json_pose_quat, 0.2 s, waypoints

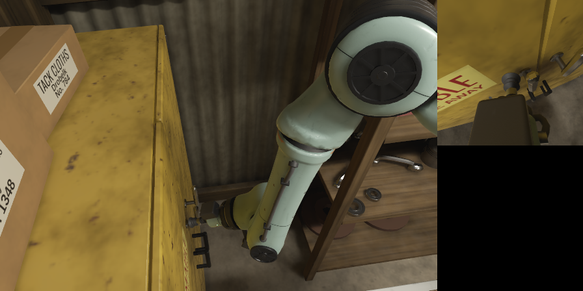R 597 496 843, 23 84 -50, 96 -26 0, 40. Camera 239 450 1467, 69 -6 -72, -13 -99 -4
{"arm": {"position": [0.597, 0.496, 0.843], "rotation": [0.304, -0.688, -0.525, -0.398], "gripper": 0.040}}

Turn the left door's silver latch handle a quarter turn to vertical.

{"arm": {"position": [0.583, 0.471, 0.855]}}
